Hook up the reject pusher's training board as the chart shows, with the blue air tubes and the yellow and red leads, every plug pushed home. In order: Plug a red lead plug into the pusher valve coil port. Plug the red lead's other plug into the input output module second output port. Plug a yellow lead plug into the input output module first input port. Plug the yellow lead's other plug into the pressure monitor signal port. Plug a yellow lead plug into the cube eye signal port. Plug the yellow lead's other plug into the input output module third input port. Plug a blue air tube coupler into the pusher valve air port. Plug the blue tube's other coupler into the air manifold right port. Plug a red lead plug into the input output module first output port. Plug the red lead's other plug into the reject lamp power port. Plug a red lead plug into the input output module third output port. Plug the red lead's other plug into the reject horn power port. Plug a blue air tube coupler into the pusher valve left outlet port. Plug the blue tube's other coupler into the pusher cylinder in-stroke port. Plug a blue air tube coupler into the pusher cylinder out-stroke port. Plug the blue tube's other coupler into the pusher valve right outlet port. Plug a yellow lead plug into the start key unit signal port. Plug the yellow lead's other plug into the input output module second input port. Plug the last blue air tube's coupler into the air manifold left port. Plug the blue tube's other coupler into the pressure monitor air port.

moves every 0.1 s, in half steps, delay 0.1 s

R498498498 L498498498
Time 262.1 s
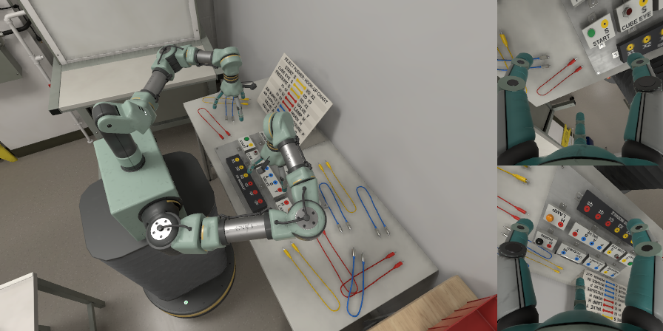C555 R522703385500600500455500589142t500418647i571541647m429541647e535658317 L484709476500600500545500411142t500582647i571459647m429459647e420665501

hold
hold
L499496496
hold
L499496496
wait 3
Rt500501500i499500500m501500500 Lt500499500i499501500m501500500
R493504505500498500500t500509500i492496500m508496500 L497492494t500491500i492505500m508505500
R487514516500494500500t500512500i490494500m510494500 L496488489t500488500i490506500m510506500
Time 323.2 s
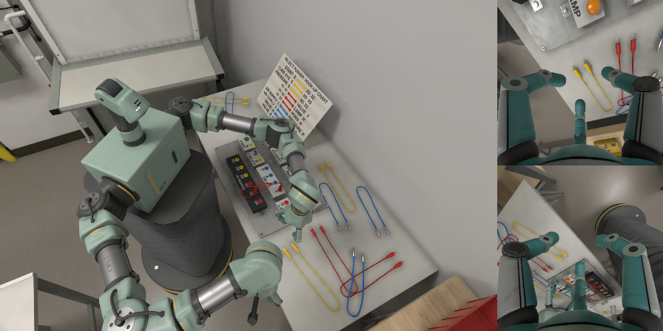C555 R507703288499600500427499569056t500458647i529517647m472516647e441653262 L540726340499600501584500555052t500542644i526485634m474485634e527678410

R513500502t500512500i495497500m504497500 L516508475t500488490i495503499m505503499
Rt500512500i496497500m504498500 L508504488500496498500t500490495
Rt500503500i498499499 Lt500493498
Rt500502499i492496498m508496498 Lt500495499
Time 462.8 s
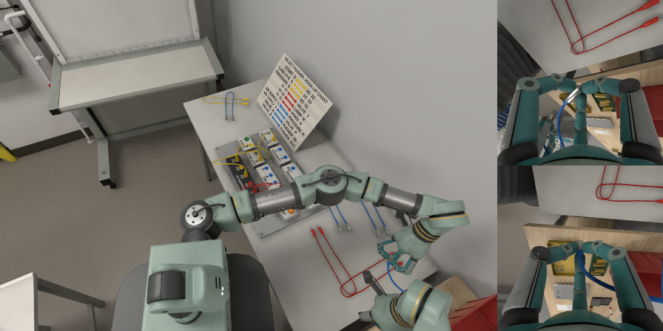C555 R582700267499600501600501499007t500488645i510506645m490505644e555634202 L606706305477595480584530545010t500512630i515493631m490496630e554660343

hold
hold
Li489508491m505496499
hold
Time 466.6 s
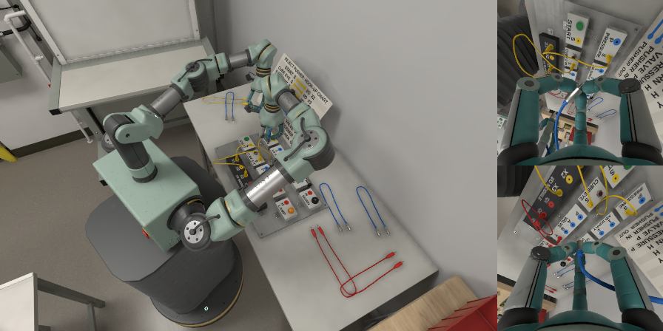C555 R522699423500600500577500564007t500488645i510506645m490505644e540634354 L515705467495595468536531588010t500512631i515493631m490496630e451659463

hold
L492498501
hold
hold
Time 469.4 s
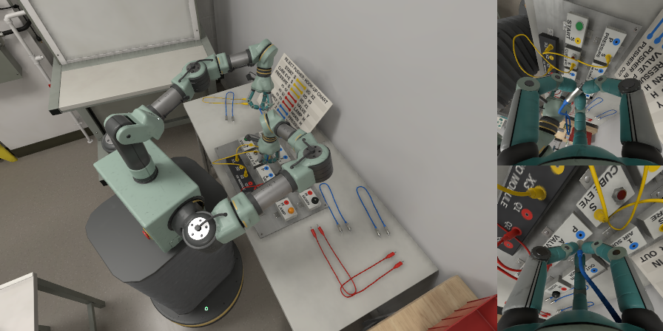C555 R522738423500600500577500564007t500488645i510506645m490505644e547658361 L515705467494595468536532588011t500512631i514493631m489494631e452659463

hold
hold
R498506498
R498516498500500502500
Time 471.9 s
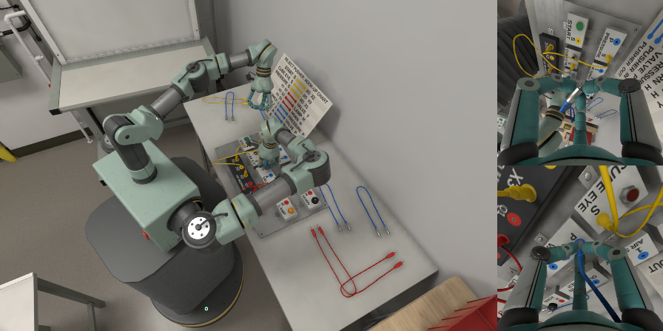C555 R522747423498600501577501564007t500488645i510506644m490505644e548664361 L515705467495595468536531588011t500512631i514493631m489494631e452659462

hold
R501510496
R501500496t500519489i478487484m522488484
R499498496t500507497i492495496m508495496
Rt500499500i500501500m499500500
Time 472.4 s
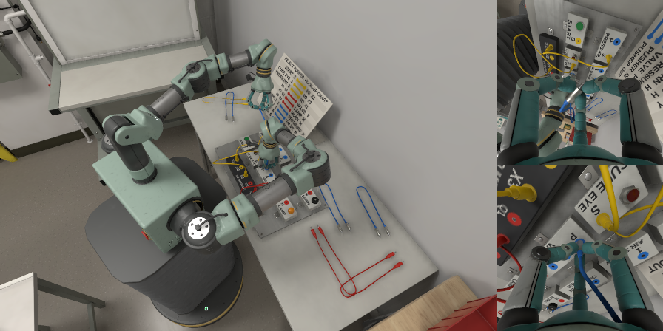C555 R522747423498600500577501564007t500488645i510506644m490505644e548664361 L515705467494595468536532588011t500512631i514493631m489494631e452659462

Rt500498500i501501500m498501500
R499500496t500497500i502501500m498501500
Rt500497500i502501500m497502500
Rt500494500i505503500m495504501
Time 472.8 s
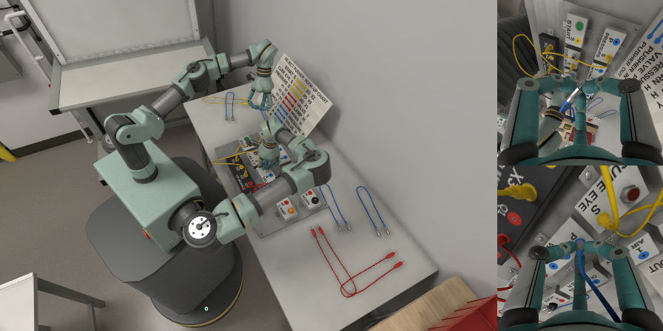C555 R522747423498600500577501564013t500485645i513507645m488506644e548664361 L515705467494595468536532588011t500512631i514493631m489494631e452659463

Rt500494501i506504501m494504502
Ri505503501 Li488506491m507499496
Rm497502501
hold
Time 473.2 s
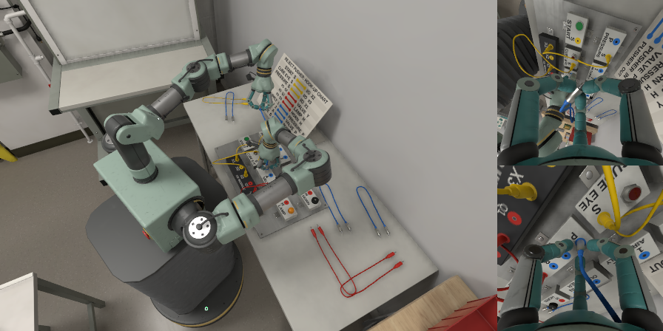C555 R522747423498600500577501564026t500479646i518511646m483510646e548664361 L515705467494595468536532588011t500512631i514493631m489494631e452659463

R498496500
R498492500t500499500
R498480498
R498462498
R498438498
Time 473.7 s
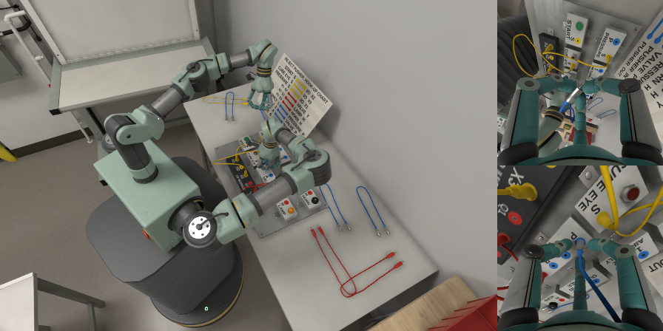C555 R522747423498600500577501564028t500478646i519511646m481511646e548663361 L515705467494595468536532588011t500512631i514493631m489495631e452659463

R498414498
R500386498
R500364498
R498348500
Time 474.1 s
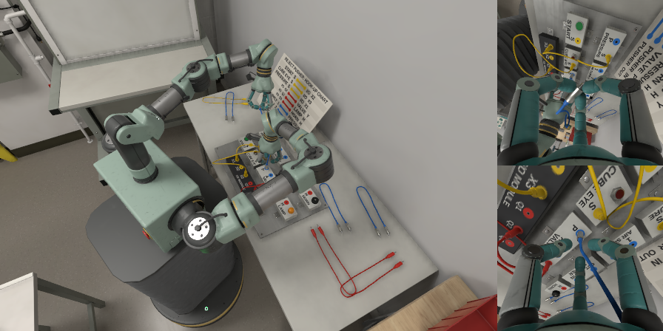C555 R522735423498600500577501564029t500477646i519511646m481511646e547655359 L515705467494595468536532588011t500512631i514493631m489495631e452659463

R496342501500502500500
R493352507506518501500
R490370514514538502500
R489400516523558504500
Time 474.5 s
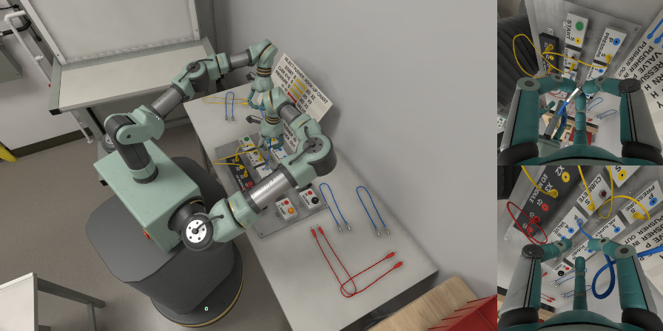C555 R522709423498600501578500562029t500477646i519511646m481511646e543640356 L515705467494595468536532588011t500512631i514493631m489495631e452659463

R491424518530572507500
R491444516535582512500
R492454515537584516500
R491462516538586522500
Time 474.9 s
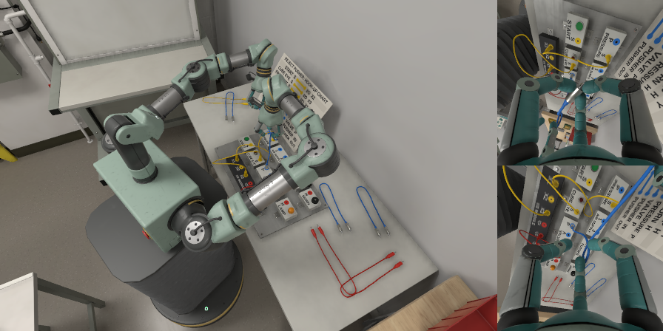C555 R520695427498599517596497529029t500477646i519511646m481511646e544635350 L515705467494595468536532588011t500512631i514493631m489495631e452659463

R491466516537584526500
R491470516538584532500
R491470518537582536500
R491474518538580542500
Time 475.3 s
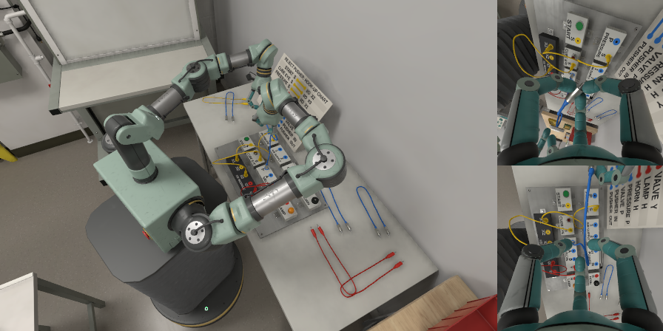C555 R519689431499592538598509481029t500477646i519511646m481511646e547638343 L515705467494595468536532588011t500512631i514493631m489495631e452659463

R491478518538578546500
R491480518539576550500
R489482518538572554500
R489482518538568558500
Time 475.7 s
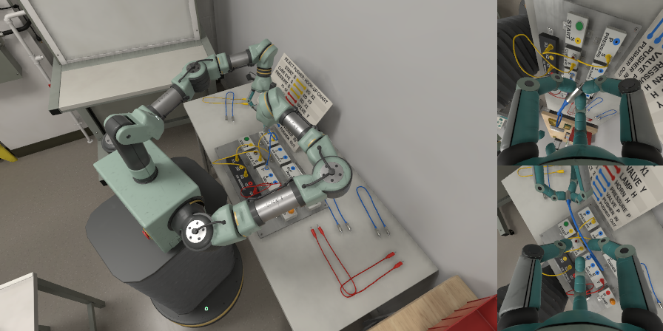C555 R518685434499581558575539446029t500477646i519511646m481511646e551644339 L515705467494595468536532588011t500512631i514493631m489495631e452659463

R489484520539566562500
R490488522540562566500
R490490524538558569500
R490494526539554573500
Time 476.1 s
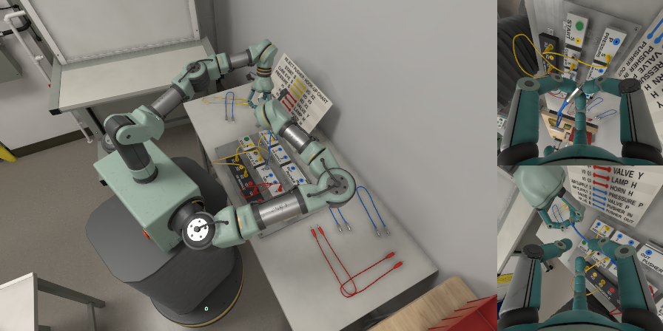C555 R517683438500566575532571437029t500477646i519511646m481511646e555654337 L515705467494595468536532588011t500512631i514493631m489495631e452659463

R489498530537550575500
R486508537537544573500
R483520545534536567500
R486542551525524549500
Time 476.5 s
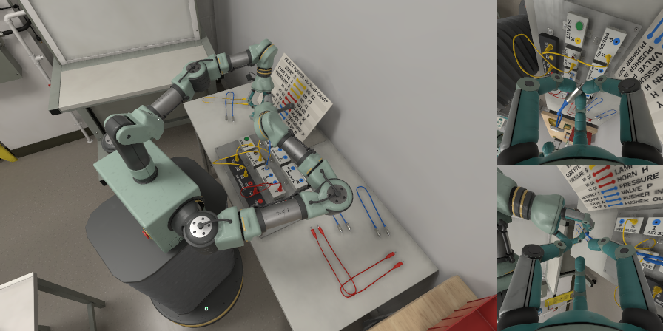C555 R516682444500549587482586452029t500477646i519511646m481511646e557669339 L515705467494595468536531588011t500512631i514493631m489495631e452659463

R488562549
R492568534
R495560517e491548510
R496540503
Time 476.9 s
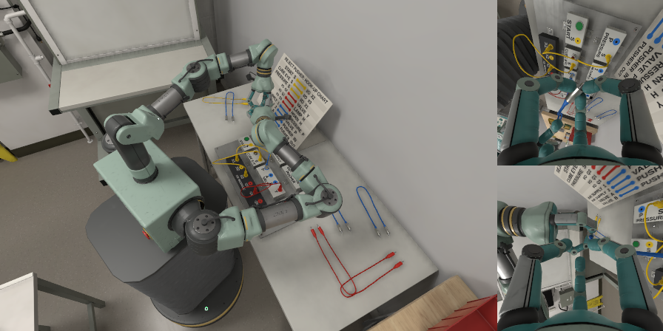C555 R514690452500539592459584464029t500477646i519511646m481511646e555685344 L515705467494595468536532588011t500512631i514493631m489495631e452659463

R498522498
Ri500500501
hold
Ri501501501
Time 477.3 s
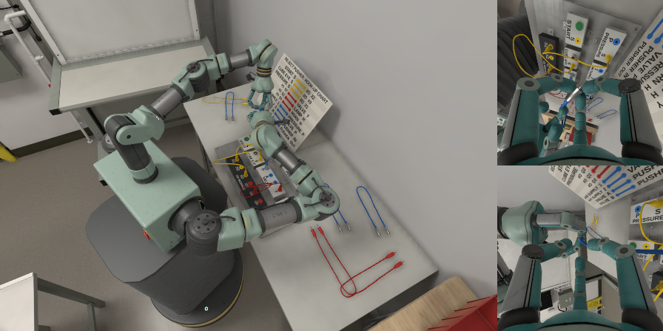C555 R514696453500539592459584465028t500477646i519510646m481511646e555689344 L515705467494595468536531588011t500512630i514493631m489494631e452659463

Ri501502501
hold
Ri502502501
hold
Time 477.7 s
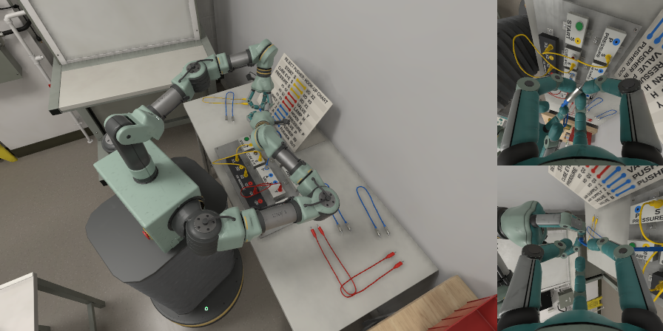C555 R514696453500539592459584464028t500477646i519510646m481511646e555689344 L515705467494595468536531588011t500512630i514493631m489494631e452659463

R496498499i502502501
hold
R494498501
hold
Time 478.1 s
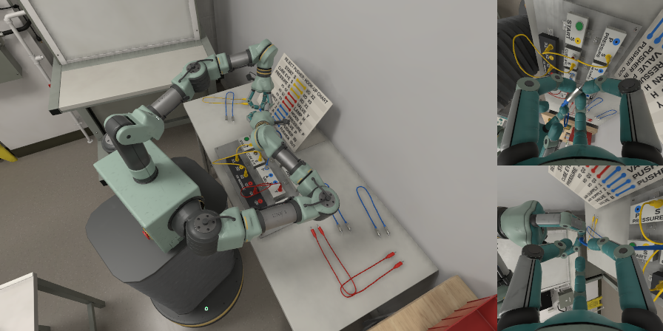C555 R514696453500539592459584464029t500477646i519511647m481511646e555689344 L515705467494595468536531588011t500512630i514493631m489494631e452659463

hold
Ri501502500
hold
hold
